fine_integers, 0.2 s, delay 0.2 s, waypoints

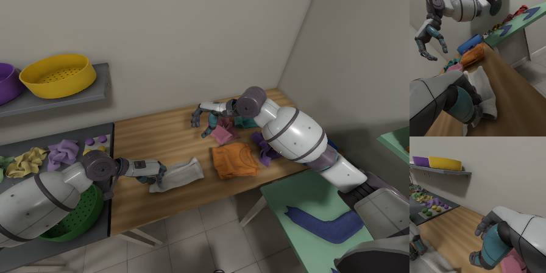R 610 -44 180, -13 43 -89, 87 48 10, 43, tips 21 26 154, 30 90 154, 6 90 155. L 471 166 27, 4 -8 -100, -31 95 -9, 1, tips 22 -46 153, 31 -66 156, 6 -69 152. Base. Head -7 51. Camera 156 -9 694, 62 -8 -78, -12 -99 0
61041,-4439,18039,-13847,-23971,-4428,4342,2111,2611,15352,3015,9003,15435,577,8982,15453,47119,16629,2690,-4982,30704,-1276,100,2247,-4611,15342,3122,-6601,15592,631,-6901,15159,0,0,0,-1217,8939

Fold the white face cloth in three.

60997,-4442,18027,-13971,-24021,-4323,4363,2124,2582,15354,3012,9010,15432,580,8990,15449,47119,16629,5690,-4976,30719,-1232,0,2618,-8157,13737,2777,-3778,14278,647,-6450,14967,-36,39,1,-1220,8939
